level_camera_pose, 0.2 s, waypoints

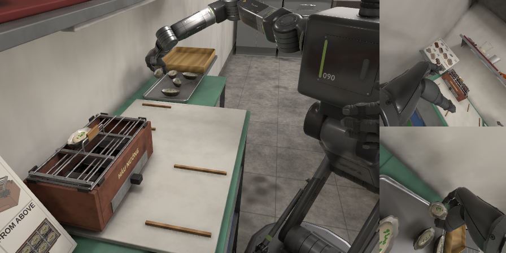R -142 467 1357, 24 87 44, -87 0 49, 26, tips 16 19 124, 15 74 125, 6 45 62, -10 42 56, -22 42 51. L 262 193 424, -68 23 70, 70 -7 71, 96, tips 15 12 123, 21 -106 124, 4 -106 125, -13 -107 122, -28 -104 102. Base. Camera 1397, -1 49 87, 100 1 0
R464617589524587544413500549026t500500500i500500500m500500500r500500500l500500500 L566548356432523570570493571096t500500500i500500500m500500500r500500500l500500500 B500500500

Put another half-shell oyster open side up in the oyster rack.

R463615582518587546406501534011t501511498i501489499l501499500
